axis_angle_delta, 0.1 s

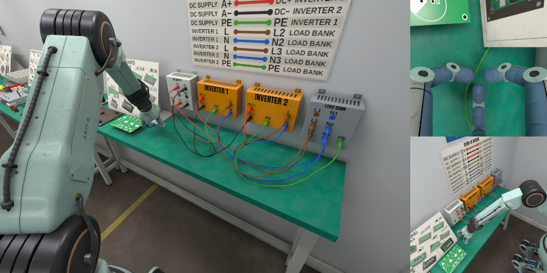R 528 386 33, 43 21 -88, 78 -58 24, 16, tips 0 -16 132, 14 8 133, -14 8 133. Camera -2 -275 519, 66 47 -58, 55 -84 -6

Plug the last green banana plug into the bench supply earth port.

position: 0.3 0.1 -0.3; gripper: 1.7; thumb: 0.0 0.0 0.0; index: 0.0 0.0 0.0; middle: 0.0 0.0 0.0
